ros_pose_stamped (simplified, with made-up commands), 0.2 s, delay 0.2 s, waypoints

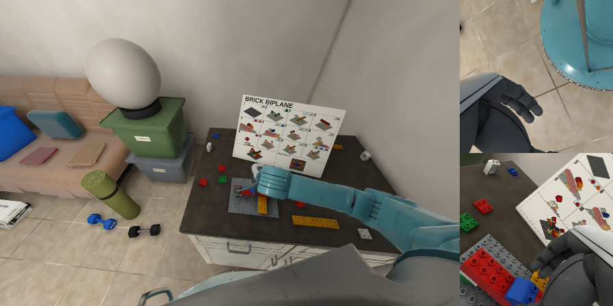R 382 -188 994, 2 1 -100, 95 -32 1, 48, tips 15 14 124, 19 77 125, 3 77 125. L -75 280 557, -69 6 -72, -73 -3 69, 52, tips 15 -13 124, 21 -80 125, 4 -80 125. Base. Head -14 47. Camera 108 -20 1500, 66 -17 -73, -25 -97 0
right_pose: {position: {x: 0.3824, y: -0.1878, z: 0.9941}, orientation: {x: 0.811, y: 0.585, z: 0.008, w: 0.003}}
right_gripper: {position: 0.0480}
right_thumb: {thumb_x: 0.0147, thumb_y: 0.0140, thumb_z: 0.1241}
right_index: {index_x: 0.0188, index_y: 0.0774, index_z: 0.1254}
right_middle: {middle_x: 0.0032, middle_y: 0.0767, middle_z: 0.1250}
left_pose: {position: {x: -0.0753, y: 0.2804, z: 0.5572}, orientation: {x: 0.658, y: -0.655, z: -0.287, w: 0.236}}
left_gripper: {position: 0.0519}
left_thumb: {thumb_x: 0.0154, thumb_y: -0.0134, thumb_z: 0.1240}
left_index: {index_x: 0.0211, index_y: -0.0800, index_z: 0.1251}
left_middle: {middle_x: 0.0042, middle_y: -0.0805, middle_z: 0.1248}
base: {forward: 0.0000, left: 0.0000, turn_left: 0.000}
head: {pan: -0.250, tilt: 0.818}

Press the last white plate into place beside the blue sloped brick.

right_pose: {position: {x: 0.3827, y: -0.1874, z: 1.0181}, orientation: {x: 0.811, y: 0.584, z: 0.008, w: 0.003}}
right_gripper: {position: 0.0529}
right_thumb: {thumb_x: 0.0152, thumb_y: 0.0127, thumb_z: 0.1240}
right_index: {index_x: 0.0200, index_y: 0.0793, index_z: 0.1256}
right_middle: {middle_x: 0.0041, middle_y: 0.0801, middle_z: 0.1252}
left_pose: {position: {x: -0.0747, y: 0.2798, z: 0.5800}, orientation: {x: 0.661, y: -0.654, z: -0.284, w: 0.236}}
left_thumb: {thumb_x: 0.0153, thumb_y: -0.0133, thumb_z: 0.1244}
left_index: {index_x: 0.0211, index_y: -0.0803, index_z: 0.1256}
left_middle: {middle_x: 0.0042, middle_y: -0.0805, middle_z: 0.1253}
base: {forward: -0.0008, left: -0.0003, turn_left: 0.000}
